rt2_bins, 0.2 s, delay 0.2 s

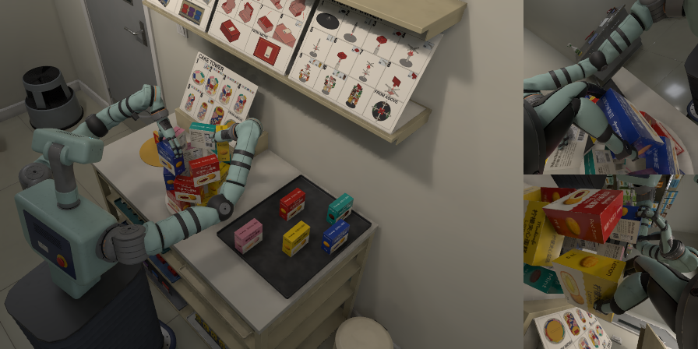R 635 -156 340, 56 50 -66, -67 74 -1, 41, tips 13 12 104, 17 66 106, 4 66 106. L 461 -48 352, -4 -1 -100, 20 98 -2, 81, tips 12 17 100, 18 -94 101, 4 -93 103. Base. Camera -376 -1027 1417, 60 41 -69, 57 -82 1

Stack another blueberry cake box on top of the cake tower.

0 127 128 118 128 128 128 175 128 128 128 128 128 128 128 128 128 128 128 118 128 128 128 0 128 128 128 128 128 128 128 128 128 128 128 128
